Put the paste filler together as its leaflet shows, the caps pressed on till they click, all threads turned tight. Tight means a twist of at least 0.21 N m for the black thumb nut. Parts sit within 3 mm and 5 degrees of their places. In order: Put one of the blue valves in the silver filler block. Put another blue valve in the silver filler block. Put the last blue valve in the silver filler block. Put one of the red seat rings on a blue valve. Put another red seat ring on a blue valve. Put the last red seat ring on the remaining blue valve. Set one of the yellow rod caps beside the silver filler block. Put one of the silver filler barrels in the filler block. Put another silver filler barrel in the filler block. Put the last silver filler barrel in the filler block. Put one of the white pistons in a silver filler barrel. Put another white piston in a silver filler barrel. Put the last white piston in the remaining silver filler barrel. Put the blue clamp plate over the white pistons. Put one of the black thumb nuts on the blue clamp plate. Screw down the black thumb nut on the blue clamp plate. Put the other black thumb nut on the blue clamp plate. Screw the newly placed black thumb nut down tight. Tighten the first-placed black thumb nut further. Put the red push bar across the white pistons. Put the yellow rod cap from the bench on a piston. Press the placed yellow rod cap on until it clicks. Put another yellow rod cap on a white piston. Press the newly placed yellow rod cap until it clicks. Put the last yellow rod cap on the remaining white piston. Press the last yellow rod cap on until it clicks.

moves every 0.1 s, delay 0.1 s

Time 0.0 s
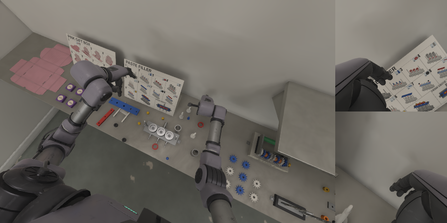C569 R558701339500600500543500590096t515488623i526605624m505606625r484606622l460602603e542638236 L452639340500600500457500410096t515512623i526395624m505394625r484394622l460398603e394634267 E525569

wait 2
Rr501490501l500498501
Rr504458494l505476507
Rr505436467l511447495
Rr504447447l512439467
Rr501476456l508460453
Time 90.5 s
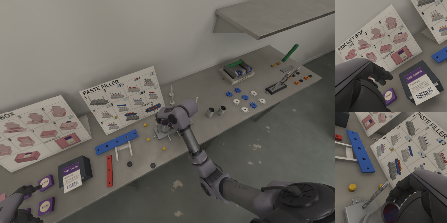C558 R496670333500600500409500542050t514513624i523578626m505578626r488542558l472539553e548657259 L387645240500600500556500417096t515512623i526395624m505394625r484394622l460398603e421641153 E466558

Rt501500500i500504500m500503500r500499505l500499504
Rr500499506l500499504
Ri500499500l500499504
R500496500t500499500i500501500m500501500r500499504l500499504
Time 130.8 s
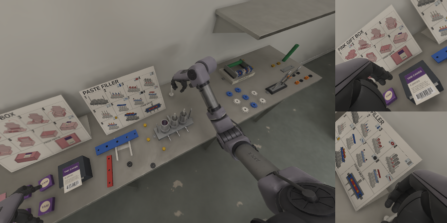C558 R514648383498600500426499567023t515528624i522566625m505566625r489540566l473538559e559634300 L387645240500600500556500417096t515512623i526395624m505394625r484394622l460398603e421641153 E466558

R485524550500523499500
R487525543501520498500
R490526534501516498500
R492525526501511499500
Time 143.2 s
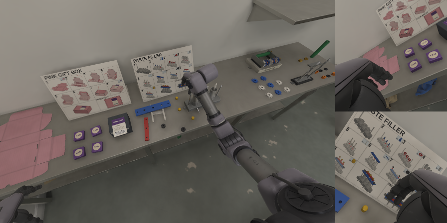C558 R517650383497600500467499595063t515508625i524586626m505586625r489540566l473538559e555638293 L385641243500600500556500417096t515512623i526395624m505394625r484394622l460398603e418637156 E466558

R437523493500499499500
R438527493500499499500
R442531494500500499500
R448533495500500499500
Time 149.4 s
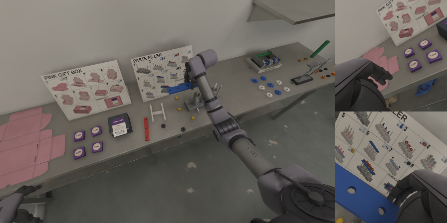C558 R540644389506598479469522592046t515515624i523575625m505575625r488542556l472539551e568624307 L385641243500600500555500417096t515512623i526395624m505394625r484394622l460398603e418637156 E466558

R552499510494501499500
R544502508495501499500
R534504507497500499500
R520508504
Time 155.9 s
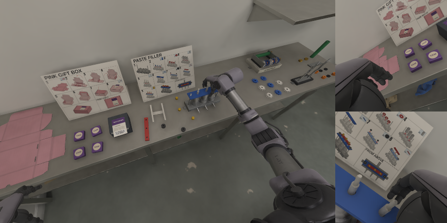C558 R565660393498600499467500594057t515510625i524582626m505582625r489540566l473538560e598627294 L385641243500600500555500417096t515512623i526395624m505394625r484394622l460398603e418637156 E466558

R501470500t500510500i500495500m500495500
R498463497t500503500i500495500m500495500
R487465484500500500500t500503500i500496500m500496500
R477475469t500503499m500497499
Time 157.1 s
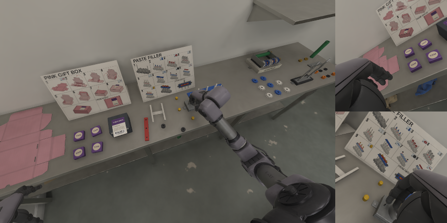C558 R534657352499600500467500594040t515520624i523574626m505574626r489540566l473538560e584648270 L385641243500600500556500417096t515512623i526395624m505394625r484394622l460398603e418637156 E466558

R473537464
R479538472
R486537481
R491533488
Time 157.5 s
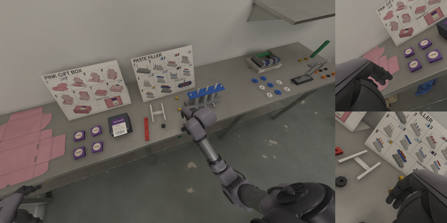C558 R525673339500600500467500594040t515519624i523574625m505574625r489540566l473538560e567656250 L385641243500600500556500417096t515512623i526395624m505394625r484394622l460398603e418637156 E466558

R496525494
R499518497
R500509499
R500504500
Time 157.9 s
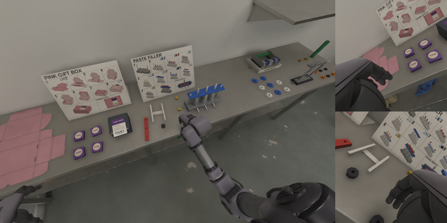C558 R523681337500600500467500594040t515519624i523574625m505574625r489540566l473538560e565657245 L385641243500600500555500417096t515512623i526395624m505394625r484394622l460398603e418637156 E466558

hold
hold
R500508500
R500516500
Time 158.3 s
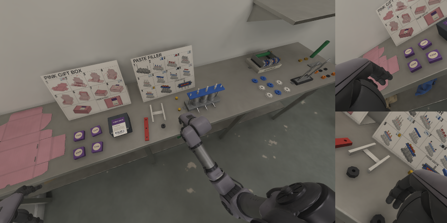C558 R523683337500600500467500594040t515519624i523574625m505574625r489540566l473538560e566657245 L385641243500600500555500417096t515512623i526395624m505394625r484394622l460398603e418637156 E466558

R500519499
R500517499t500503500i500498500m500498500
R500514500t500506500i500495500m500495500
R500510500
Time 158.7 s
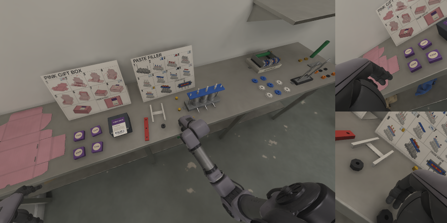C558 R523690337500600500467500594033t515523625i523571625m505571625r489540566l473538560e566657243 L385641243500600500556500417096t515512623i526395624m505394625r484394622l460398603e418637156 E466558

R500506500t500505500i500495500m500495500
Rt500504500i500495500m500495500
Rt500504500i500495500m500495500
Rt500505500i500495500m500495500
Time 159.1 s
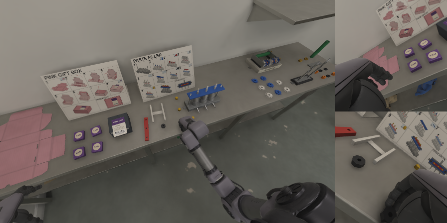C558 R523691337500600500467500594025t515527625i522566625m505567625r489540566l473538560e566657242 L385641243500600500556500417096t515512623i526395624m505394625r484394622l460398603e418637156 E466558

Rt499500500i499495500m500500499
Rt500503499i500498499m500498499
Rt501509498i500497499m500496499r500500498l500500498
R500499500t502514496i500496498m500494498r500500497
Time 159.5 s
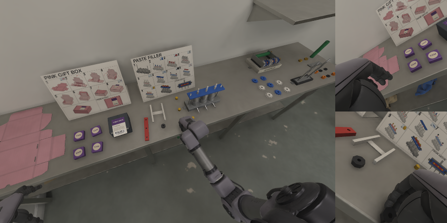C558 R523691337500600500467500594023t515527625i522565625m505565625r489540565l473538559e566657242 L385641243500600500556500417096t515512623i526395624m505394625r484394622l460398603e418637156 E466558

R500496500t501511498i500496499m500496499l500500497
R500491500i500495499m500495498r500500497
R500484500500500499500r500500497l500500498
R500479500m500494498l500500498
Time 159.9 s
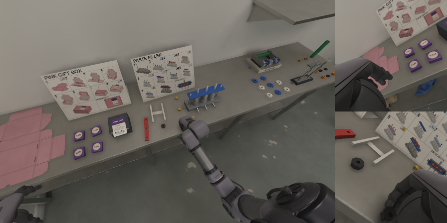C558 R524686337501600500467500594022t515528625i522564625m505565625r489540561l473538556e566657243 L385641243500600500556500417096t515512623i526395624m505394625r484394622l460398603e418637156 E466558

R500484501t501510497r500500497l500500498
Rt501511497l500500498
Rr500501497l500501498
Rl500501498
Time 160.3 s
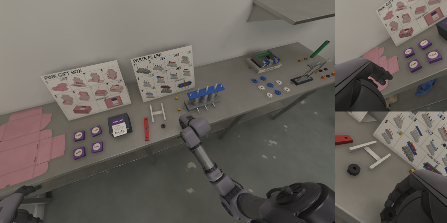C558 R524683337501600500467500594022t515528624i522564625m505565625r488541558l473538553e565657244 L385641243500600500555500417096t515512623i526395624m505394625r484394622l460398603e418637156 E466558

R500499500i500494498m500494498r500501498l500501498
R501491501t501512497r500501498l500501498
R503481503r500501499
R508471509500498500500r500501499l500501499
R515464515500496500500
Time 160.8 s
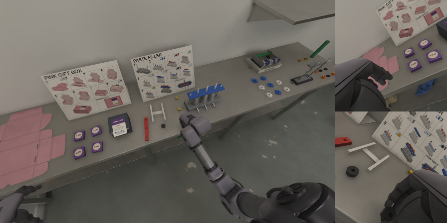C558 R524678338500600500467500594022t515528624i522564625m505565625r488542556l472539551e567656248 L385641243500600500555500417096t515512623i526395624m505394625r484394622l460398603e418637156 E466558

R525459526500494500500t501513497m500493498r500501500
R533459533500493500500t501513496
R540460540500491500500m500493497
R544466543500490500500
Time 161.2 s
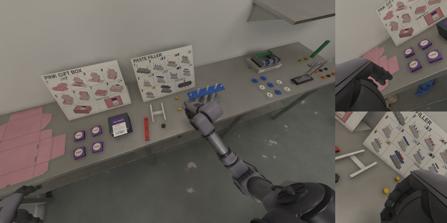C558 R536661349501600500458500591021t515528624i522564625m505565626r488543556l472540551e595644271 L385641243500600500555500417096t515512623i526395624m505394625r484394622l460398603e418637156 E466558

R546472544499490501500
R545476544499490501500
R547478547500490501500
R548482549501490501500
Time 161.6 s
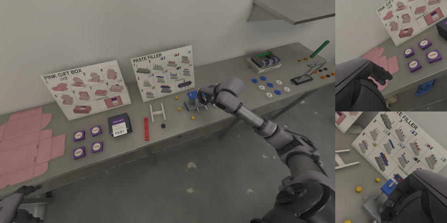C558 R557649370501600499443501582021t515528624i522564625m505565625r488543556l472540551e622610287 L385641243500600500555500417096t515512623i526395624m505394625r484394622l460398603e418637156 E466558

R549485549501490501500
R548489549501490500500
R544496544501491500500
R538504539500491500500
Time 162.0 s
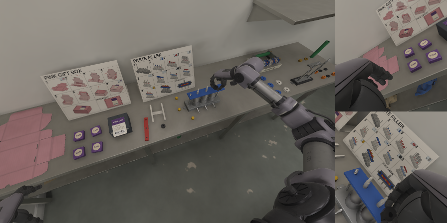C558 R576644388500600500433500575021t515528624i522564625m505565625r488543556l472540551e617606296 L385641243500600500556500417096t515512623i526395624m505394625r484394622l460398603e418637156 E466558

R528512529500493500500
R518517520500495500500
R510518509500497499500
R504516503
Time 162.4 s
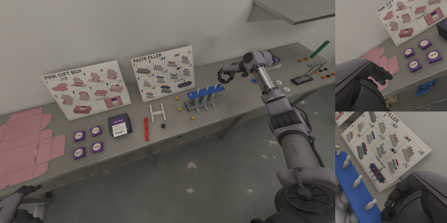C558 R587649399499600500427499568021t515528624i522564625m505565625r488543556l472540551e604608305 L385641242500600500556500417096t515512623i526395624m505394625r484394622l460398603e418637156 E466558

R500510500
hold
hold
hold
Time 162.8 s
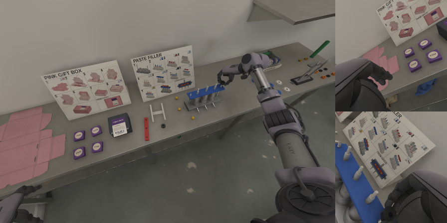C558 R587652400500600500427500568021t515528624i522564625m505565625r488543556l472540551e603609305 L385641243500600500556500417096t515512623i526395624m505394625r484394622l460398603e418637156 E466558

R500500500501500499500
R500502500
R501504501501500499500
R501505501
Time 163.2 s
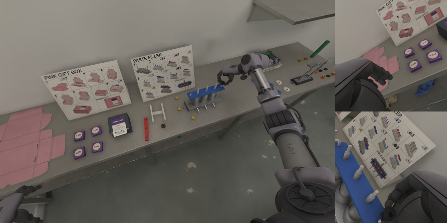C558 R587653400501600501426500568021t515528624i522564625m505565625r488543556l472540551e604610304 L385641243500600500556500417096t515512623i526395624m505394625r484394622l460398603e418637156 E466558

R500505500
R500505500
R500505500
R500505500
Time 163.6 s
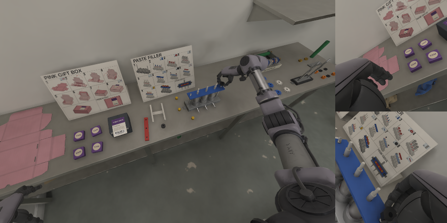C558 R587655400501600501427500568021t515528624i522564625m505565625r488543556l472540551e603610304 L385641243500600500555500417096t515512623i526395624m505394625r484394622l460398603e418637156 E466558

R500507500
R500507500
R500505500
hold
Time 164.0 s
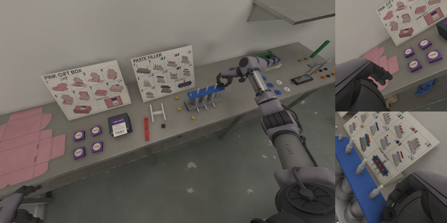C558 R587657400501600501426500568021t516528624i522564625m505565625r488543556l472540551e602611304 L385641243500600500555500417096t515512623i526395624m505394625r484394622l460398603e418637156 E466558

hold
R501501500500520500500
R501502500500539500500
R500502500501549500500t499513497
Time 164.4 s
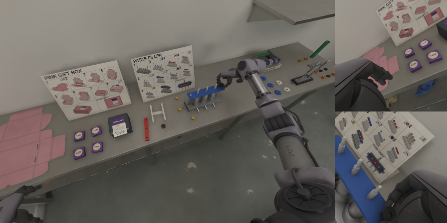C558 R587657400501600501447500585021t516528624i522564625m505565625r488543556l472540551e607614299 L385641242500600500555500417096t515512623i526395624m505394625r484394622l460398603e418637156 E466558

R500501500501548501500t499510498i500495499m500494498
R500501500502532501500t500504499i500498499m500498499
R501501500501514500500t501500500i500501500m500500499
Rt502500500m500501500
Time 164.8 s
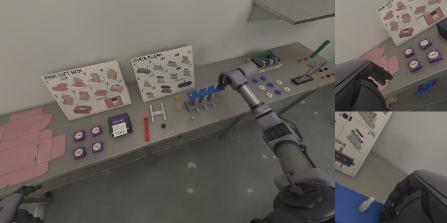C558 R587657400501600502490498600023t515527624i522565625m505566625r488543556l472540551e606620295 L385641243500600500555500417096t515512623i526395624m505394625r484394622l460398603e418637156 E466558

Rt501499500i500501500
Ri500501500m500501500
Rt500497500i500503500m500503500
Rt500493500i501508500m500507500r500499502l500499502
Rt500492500i501511500m500508500r500498506l500499504
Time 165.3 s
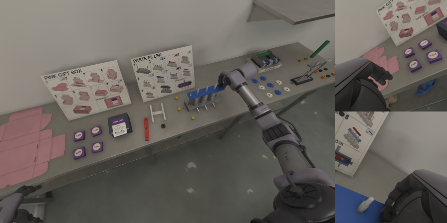C558 R587657400501600502491498600030t516524624i522569625m505570625r488543556l472540551e606620295 L385641243500600500555500417096t515512623i526395624m505394625r484394622l460398603e418637156 E466558

Rt499494500i501507500r500497507l501498505
Rr500498506l500498505
Rr500499504l500499504
R500500501t500499500m500501500r500500503l500500503
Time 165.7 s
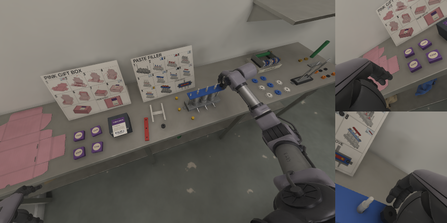C558 R587657400501600502491498600043t515518624i523576625m505575625r489540564l473537557e606620295 L385641243500600500556500417096t515512623i526395624m505394625r484394622l460398603e418637156 E466558

R500501509499500500500t500496500i500504500m500504500
R498501518499500501500t500494500i501506500m500506500l500500501
R491500518499500501500
R486500513
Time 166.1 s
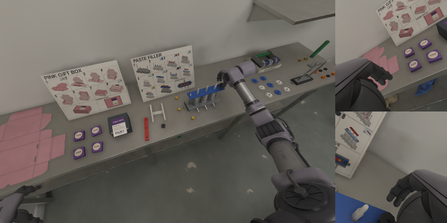C558 R586658405500600500491500600059t513507624i524581625m505581625r489540566l473538559e598620300 L385641243500600500555500417096t515512623i526395624m505394625r484394622l460398603e418637156 E466558

R487500514
R493499519t502509500
R503498520t501511500
R513498516t499513500
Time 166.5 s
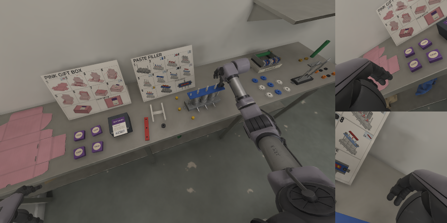C558 R583658413499600500491500600056t519511624i524582625m505581625r489540566l473538559e588618307 L384641243500600500556500417096t515512623i526395624m505394625r484394622l460398603e418637156 E466558

R520499506t496510500
R522500495
R516502485t495500500
R508502480t495495500
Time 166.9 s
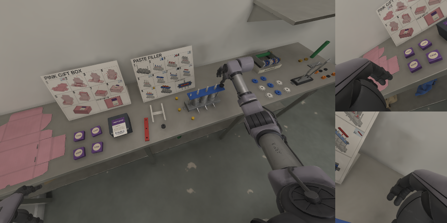C558 R590657411500600501491499600044t515523624i524582625m505581625r489540566l473538559e592617306 L385641243500600500555500417096t515512623i526395624m505394625r484394622l460398603e418637156 E466558

R497503480t497490500
R487503484t500487501
R480502493t503486501
R477502502t507489501
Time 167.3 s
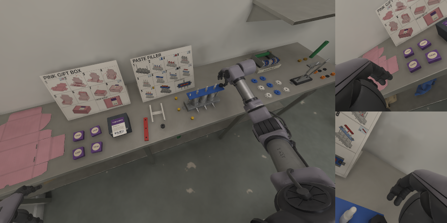C558 R586658406501600500491500600061t507506623i524582625m505581625r489540566l473538559e597620301 L385641242500600500556500417096t515512623i526395624m505394625r484394622l460398603e418637156 E466558

R482501511t511497501
R491500518t510504501
R503499520t507508501
R512498516t502511500
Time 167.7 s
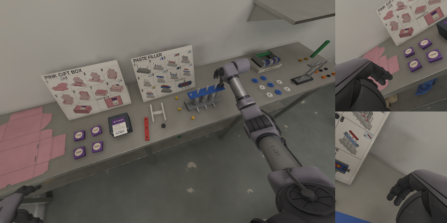C558 R583658411499600500491500600065t520502624i524582625m505581625r489540566l473538559e588618307 L385641243500600500556500417096t515512623i526395624m505394625r484394622l460398603e418637156 E466558

R519498506t498512500
R522499496t497510500
R518501486t495503500
R510502480t493496501
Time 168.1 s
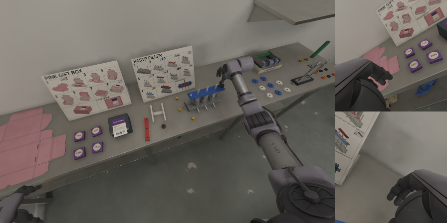C558 R590657412500600501492499600043t523524623i524582625m505581625r489540566l473538559e592617306 L385641243500600500555500417096t515512623i526395624m505394625r484394622l460398603e418637156 E466558

R498504479t490489501
R488505482t491481502
R481505490t495474502
R478506497t500469502
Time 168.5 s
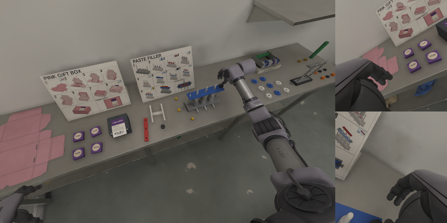C558 R588657407501600501491499600034t506533621i524582625m505581625r489540566l473538559e596620301 L385642243500600500555500417096t515512623i526395624m505394625r484394622l460398603e418637156 E466558

R481506504t504465502
R485506510t510465502
R494506511t515467501
R503506508t520473500
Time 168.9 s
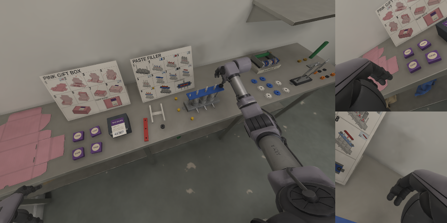C558 R585657413501600501489499599056t499511622i524582625m505581625r489540566l473538559e587617307 L385641243500600500556500417096t515512623i526395624m505394625r484394622l460398603e418637156 E466558

R510505499t522479500
R512505490t522484499
R509506482t519487499
R502505479t515491499
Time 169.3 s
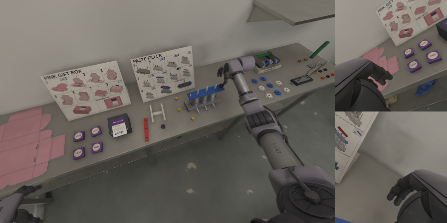C558 R591657411501600500490500599068t515499623i524582625m505581625r489540566l473538559e592617306 L385642243500600500555500417096t515512623i526395624m505394625r484394622l460398603e418637156 E466558

R492503481t512499499
R487501486t503509500
R491500490t492514501
R497500491t490513502
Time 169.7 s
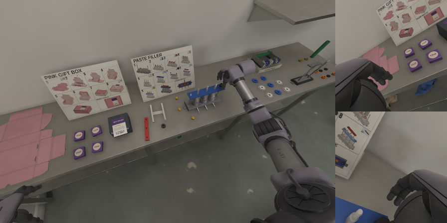C558 R587658405500600501491500600065t524502623i524582625m505581625r489540566l473538559e599620300 L385641243500600500555500417096t515512623i526395624m505394625r484394622l460398603e418637156 E466558

R500500494t491510501
hold
hold
hold
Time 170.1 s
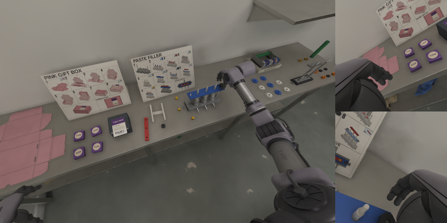C558 R587658403500600500491500600055t515512624i524582625m505581625r489540566l473538559e600620299 L385641243500600500556500417096t515512623i526395624m505394625r484394622l460398603e418637156 E466558

R500500503
R499500507
R492500509
R486499510
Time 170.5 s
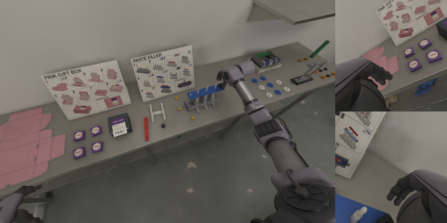C558 R586658405500600500491500600060t514507624i524582625m505581625r489540566l473538559e597620301 L385641243500600500555500417096t515512623i526395624m505394625r484394622l460398603e418637156 E466558

R487499515t501506501
R493499519t502510501
R504499520t500512501
R514499516t498514500
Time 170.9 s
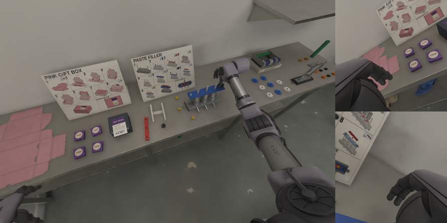C558 R583658412499600500491500600058t519509625i524582625m505581625r489540566l473538559e587618307 L385641243500600500556500417096t515512623i526395624m505394625r484394622l460398603e418637156 E466558

R520499505t495510499
R521500494
R514501485t497500500
R505501481t498495500
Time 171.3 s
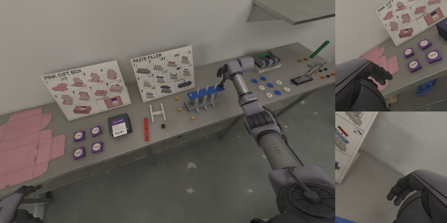C558 R591657410500600500491500600044t513522624i524582625m505581625r489540566l473538559e592617305 L385641243500600500555500417096t515512623i526395624m505394625r484394622l460398603e418637156 E466558

R494502482t500492501
R485503486t502489501
R479502495t505488501
R477502503t509491501
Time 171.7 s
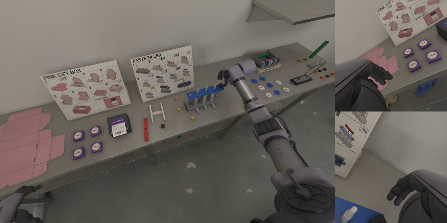C558 R587658406501600500491500600057t507509624i524582625m505581625r489540566l473538559e597620301 L385642242500600500556500417096t515512623i526395624m505394625r484394622l460398603e418637156 E466558

R483500513t510498501
R492499520t508505501
R504498520t505509500
R512498515t501512500
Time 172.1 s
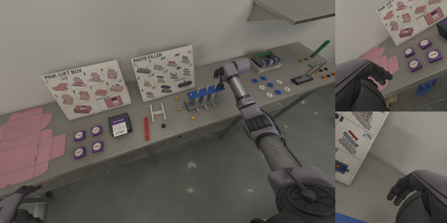C558 R584658412499600500491500600062t524504624i524582625m505581625r489540566l473538559e588618307 L385641243500600500556500417096t515512623i526395624m505394625r484394622l460398603e418637156 E466558

R519498505t497512500
R521499496t492510500
R518500486t490503500
R508502480t492496500
